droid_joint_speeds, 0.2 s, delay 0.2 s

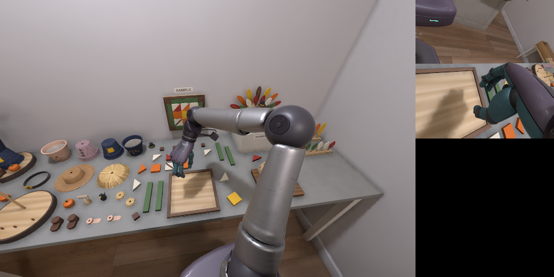R joints 40 37 57 91 4 82 -114, 448 74 153, 1 0 -100, -61 80 -1, 37, tips 15 20 124, 24 73 125, 6 73 125, -10 40 66, -22 39 60. Torso joints 546. Base. Head -20 40. Camera 23 127 681, 72 -26 -64, -33 -94 0

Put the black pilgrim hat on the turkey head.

[0.00, 0.00, 0.00, 0.00, 0.00, 0.00, 0.00, 0.61, 0.000, 0.000, 0.000, 0.000, 0.000, 0.000, 0.000, 0.000, 0.000, 0.000, 0.000, 0.000, 0.000, 0.000, 0.000, 0.000, 0.006, 0.018, 0.00, 0.00, 0.00]
